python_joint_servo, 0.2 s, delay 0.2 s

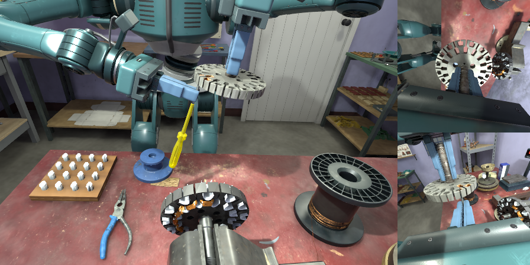R joints 79 36 -89 105 -52 20 -55, 454 73 272, 10 95 -29, 99 -8 6, 3. L joints 99 42 -79 104 -75 98 -28, 434 146 321, -1 -13 -99, 100 -3 -1, 17. Torso joints 391. Base. Camera 844 77 432, -85 3 -53, 0 100 4
right.servo_j([1.372, 0.636, -1.562, 1.828, -0.912, 0.351, -0.954])
right.gripper.move(0.003)
left.servo_j([1.723, 0.735, -1.378, 1.808, -1.314, 1.717, -0.480])
left.gripper.move(0.017)
torso.move(0.391)
base.move(0.000, 0.000, 0.000)

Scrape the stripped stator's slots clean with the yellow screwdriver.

right.servo_j([1.361, 0.632, -1.555, 1.822, -0.917, 0.355, -0.958])
right.gripper.move(0.000)
left.servo_j([1.729, 0.732, -1.371, 1.805, -1.305, 1.718, -0.476])
left.gripper.move(0.000)
